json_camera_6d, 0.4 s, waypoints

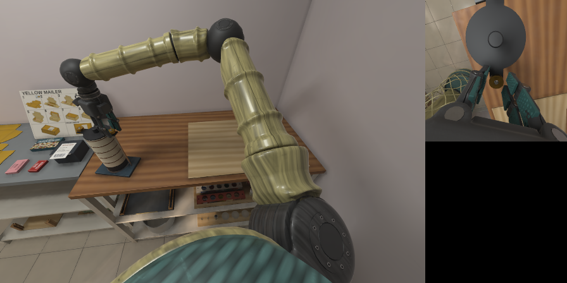R -437 -52 656, -1 73 68, 42 -62 67, 37. Base. Head -44 43. Camera 677, 0 -73 -68
{"arm": {"position": [-0.437, -0.052, 0.656], "rotation": [-0.909, -0.291, 0.299, 0.418, -0.618, 0.666], "gripper": 0.037}, "base": [0.000, 0.000, 0.000], "head": [-0.767, 0.751]}

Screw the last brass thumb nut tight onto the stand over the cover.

{"arm": {"position": [-0.437, -0.052, 0.656], "rotation": [-0.908, -0.293, 0.301, 0.420, -0.617, 0.665], "gripper": 0.000}, "base": [0.000, 0.000, 0.000], "head": [-0.766, 0.751]}
